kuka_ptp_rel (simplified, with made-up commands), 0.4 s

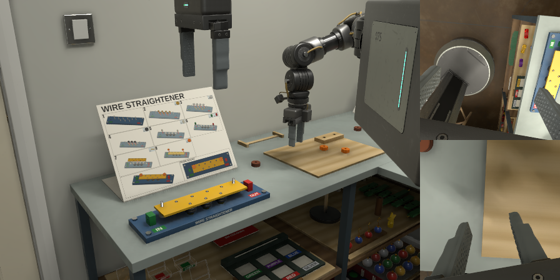R joints 88 105 -110 128 -73 -12 -34, 209 -552 95, 0 1 -100, -58 -82 -1, 45. L joints 149 10 -128 106 -49 49 -145, 457 106 443, 0 -1 -100, 50 -87 0, 110. Torso joints 736. Base. Camera 396 734 554, 8 -94 -33, -100 -7 -3

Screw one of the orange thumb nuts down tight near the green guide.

R: PTP_REL {A1 -3.30, A2 11.08, A3 1.57, A4 -10.84, A5 3.46, A6 4.87, A7 -44.81}
L: PTP_REL {A1 -0.05, A2 -0.05, A3 0.07, A4 0.07, A5 0.02, A6 -0.10, A7 0.14}
